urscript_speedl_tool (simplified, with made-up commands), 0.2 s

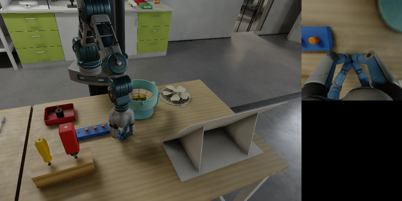R -78 636 540, 1 100 0, 91 -1 -41, 8, tips 0 -13 157, 13 0 157, 0 14 157, -14 0 157. Base. Camera 654, 5 62 78, 100 -8 0

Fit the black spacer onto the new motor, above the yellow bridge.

speedl(in_tool([0.000, 0.000, 0.000, 0.00, 0.00, 0.00]), a=5)
rq_move(255)
set_thumb([0.000, 0.000, 0.000])
set_index([0.000, 0.000, 0.000])
set_middle([0.000, -0.004, -0.008])
set_ring([0.000, 0.000, 0.000])
set_base([0.000, 0.000, 0.00])
